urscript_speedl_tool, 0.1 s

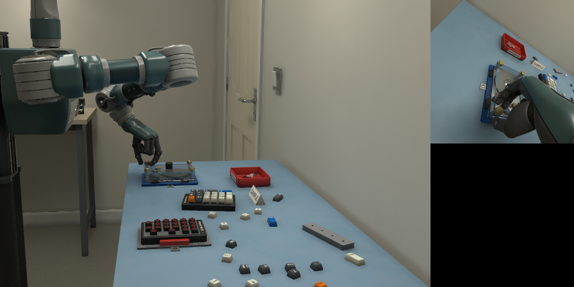R -212 343 1422, 1 100 -1, 98 -1 -18, 22, tips 15 28 125, 24 65 126, 7 65 126, -10 41 66, -22 40 59. Base. Camera 1246, 0 20 98, 100 -1 0

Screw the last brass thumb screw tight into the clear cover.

speedl(in_tool([0.000, 0.000, 0.000, 0.00, 0.00, 0.00]), a=5)
rq_move(226)
set_thumb([0.000, 0.030, 0.000])
set_index([0.000, -0.030, 0.000])
set_middle([0.000, -0.020, 0.000])
set_ring([0.000, 0.000, 0.000])
set_little([0.000, 0.000, 0.000])
set_base([0.000, 0.000, 0.00])
